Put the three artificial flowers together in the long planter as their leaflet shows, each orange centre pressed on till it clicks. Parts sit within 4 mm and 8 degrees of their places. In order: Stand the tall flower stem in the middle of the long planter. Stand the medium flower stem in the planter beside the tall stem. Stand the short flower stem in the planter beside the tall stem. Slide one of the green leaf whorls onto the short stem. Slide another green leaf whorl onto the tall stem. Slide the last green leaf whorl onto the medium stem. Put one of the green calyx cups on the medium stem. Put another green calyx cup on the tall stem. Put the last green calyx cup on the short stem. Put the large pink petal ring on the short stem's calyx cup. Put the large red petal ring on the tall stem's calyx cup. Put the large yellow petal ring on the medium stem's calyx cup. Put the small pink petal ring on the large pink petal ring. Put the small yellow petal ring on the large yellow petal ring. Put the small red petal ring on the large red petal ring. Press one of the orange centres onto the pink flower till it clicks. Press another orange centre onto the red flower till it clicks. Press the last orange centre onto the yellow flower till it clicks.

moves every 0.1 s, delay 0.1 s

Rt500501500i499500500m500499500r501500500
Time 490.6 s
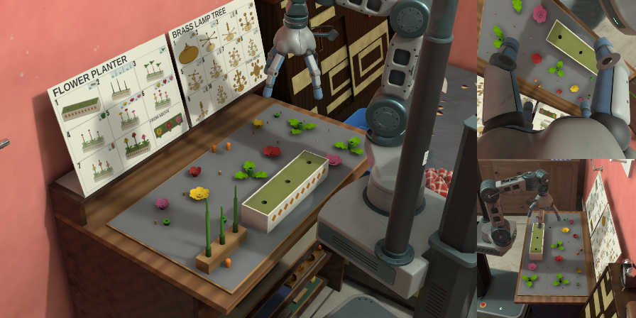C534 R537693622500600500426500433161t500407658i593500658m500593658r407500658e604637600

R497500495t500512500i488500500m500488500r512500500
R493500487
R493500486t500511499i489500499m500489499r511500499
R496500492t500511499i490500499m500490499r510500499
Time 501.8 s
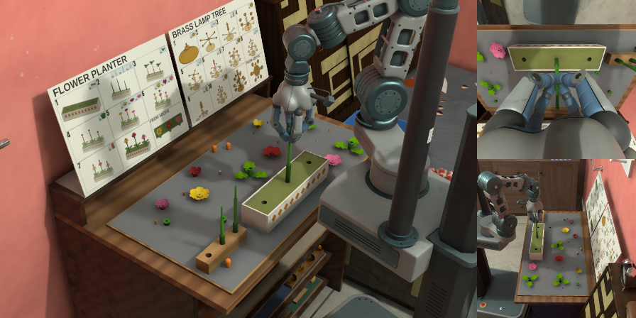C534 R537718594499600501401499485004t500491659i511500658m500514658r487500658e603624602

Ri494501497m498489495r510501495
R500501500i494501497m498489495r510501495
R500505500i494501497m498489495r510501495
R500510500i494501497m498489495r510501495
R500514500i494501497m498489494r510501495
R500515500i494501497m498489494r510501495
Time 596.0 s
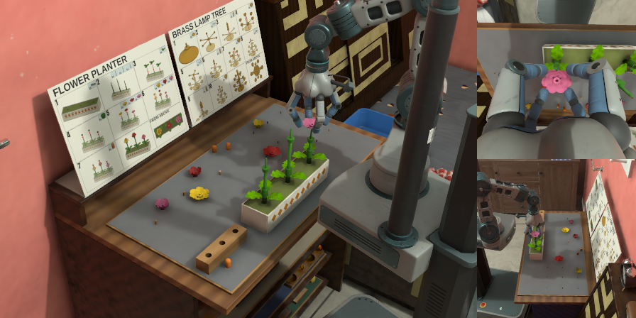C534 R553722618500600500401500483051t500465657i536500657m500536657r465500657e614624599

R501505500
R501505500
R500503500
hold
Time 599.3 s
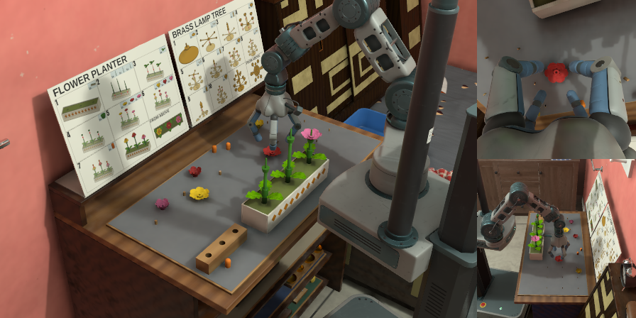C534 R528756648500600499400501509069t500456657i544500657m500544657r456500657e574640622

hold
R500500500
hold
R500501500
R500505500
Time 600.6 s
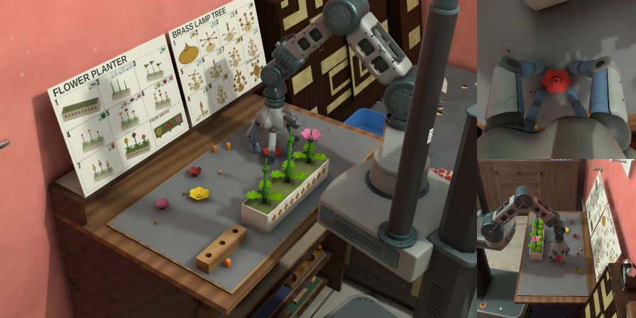C534 R528766649500600500400500509069t500456657i544500657m500544657r456500657e569646625

hold
Rt500505500i495500500m500495500r505500500
Rt500510500i490500500m500490500
Rt500506500r505500500
Rt500504500i496500500m500496500r505500500
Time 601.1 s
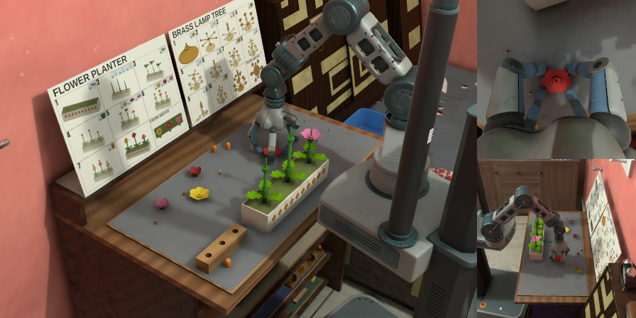C534 R528766649500600500400500509054t500464657i537500657m500537657r461500657e569646625

Rt500499500i497500500m500497500r505500500
Rt500501500i499500500m500499500r501500500
Rt500504499i494500498m500494498r505500498
Ri493500498m500494498
Rm500493498r506500498
hold
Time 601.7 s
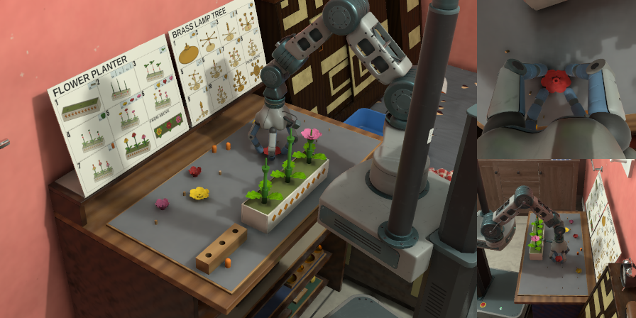C534 R528766649500600500400500509052t500464657i535500657m500535657r463500657e569646625

hold
R500492500
R500482499
R501471493500498500500
R502465487500497499500
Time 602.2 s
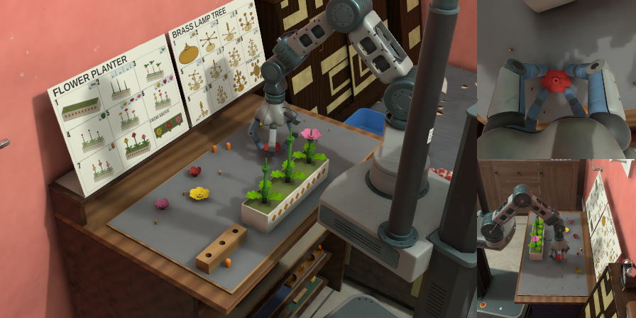C534 R528759648499600500400499508052t500464657i535500657m500535657r463500657e572642623

R503461479500497499500e522481480
R504460473500496500500
R505459471499496500500
R505459470499496499500
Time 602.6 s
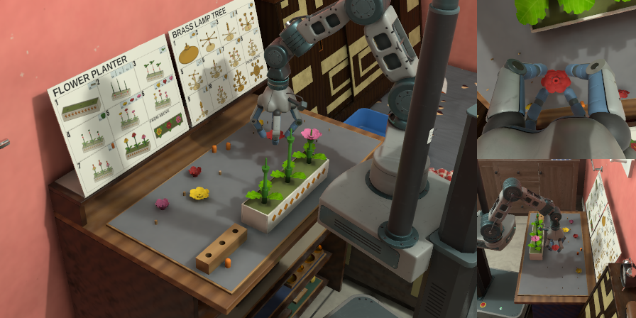C534 R530742637499600501400499503052t500464657i535500657m500535657r463500657e583633613

R504460470499495499500
R504460469500495499500
R505459469500496499500
R504459470499496500500
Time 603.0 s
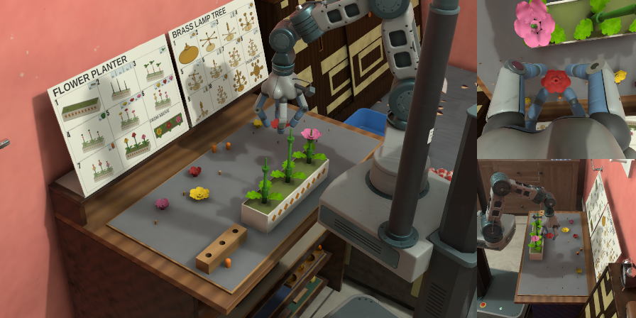C534 R531726626500600501400500496052t500464657i535500657m500535657r463500657e591628607

R504459470499495500500
R504461469499496499500
R505468466499496499500
R505476464499496499500
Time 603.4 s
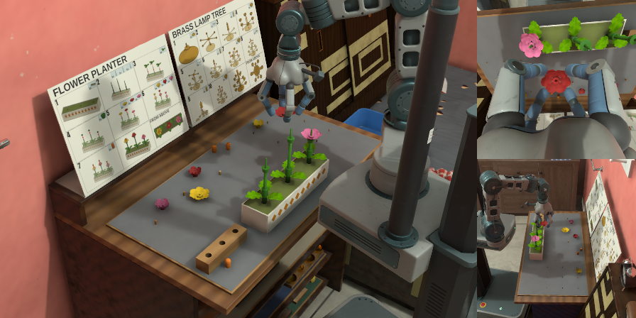C534 R533709613499600500400499491052t500464657i535500657m500535657r463500657e601624602

R505484463500496499500
R504491463500497499500
R504500472499498499500
R503506483499498500500
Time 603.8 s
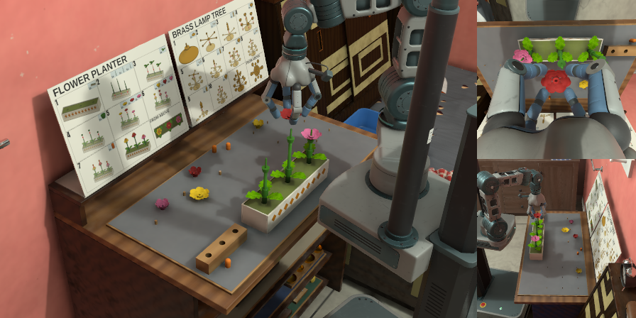C534 R535704597500600501401500486052t500464657i535500657m500535657r463500657e606624601

R501506493
R500502497
hold
hold
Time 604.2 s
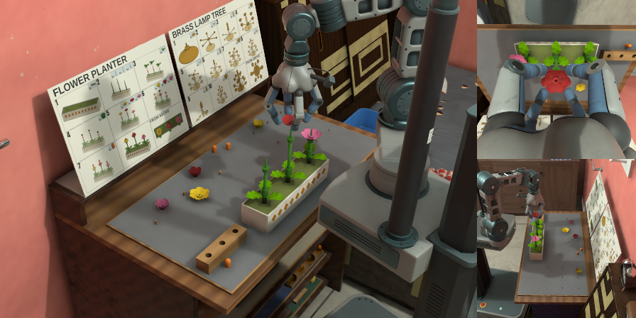C534 R536705594500600500401500484052t500464657i535500657m500535657r463500657e606624601

R500503500499499501500
R500506500500498502500
R501506500
R501504500
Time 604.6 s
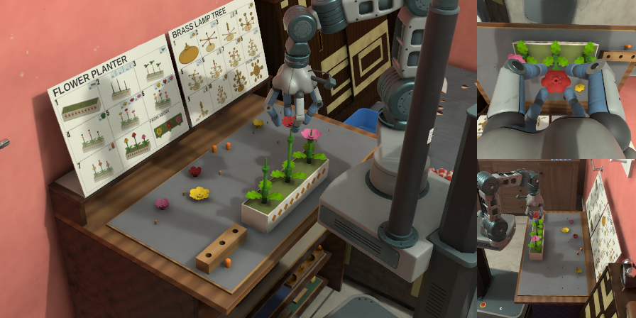C534 R536707594498600500402498482052t500464657i535500657m500535657r463500657e606624601

R500504500
R500505500
hold
hold
